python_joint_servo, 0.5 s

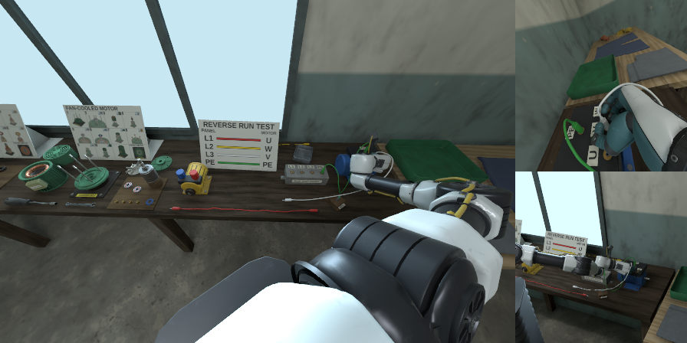R joints -36 71 78 3 -63 -168, 252 -809 967, 55 -63 -55, -76 -65 -1, 9, tips 17 30 106, 18 64 108, 6 43 74, -10 40 66, -21 39 59. Torso joints 427. Base. Head -33 49. Camera 57 -49 1526, 55 -35 -76, -54 -84 0
arm.servo_j([-0.633, 1.241, 1.355, 0.058, -1.107, -2.928])
arm.gripper.move(0.009)
arm.move_thumb(0.017, 0.030, 0.106)
arm.move_index(0.018, 0.064, 0.108)
arm.move_middle(0.006, 0.043, 0.074)
arm.move_ring(-0.010, 0.040, 0.066)
arm.move_little(-0.021, 0.039, 0.059)
torso.move(0.427)
base.move(0.000, 0.000, 0.000)
head.move(-0.570, 0.856)

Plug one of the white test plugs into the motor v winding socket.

arm.servo_j([-0.697, 1.181, 1.397, -0.230, -1.207, -2.612])
arm.move_index(0.018, 0.063, 0.108)
arm.move_middle(0.006, 0.044, 0.074)
